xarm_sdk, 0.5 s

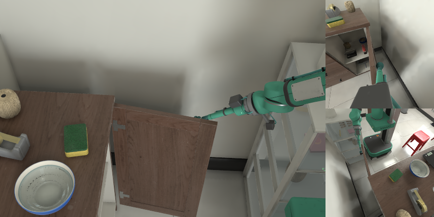R 466 449 739, 22 69 -69, 97 -26 5, 40. Camera -353 572 1758, 65 -1 -76, 3 -100 4
arm.set_servo_cartesian([466.3, 448.7, 738.8, 175.7, -46.2, 78.2])
arm.set_gripper_position(850)

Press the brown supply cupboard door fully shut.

arm.set_servo_cartesian([349.2, 487.6, 736.5, 181.3, -43.2, 77.0])
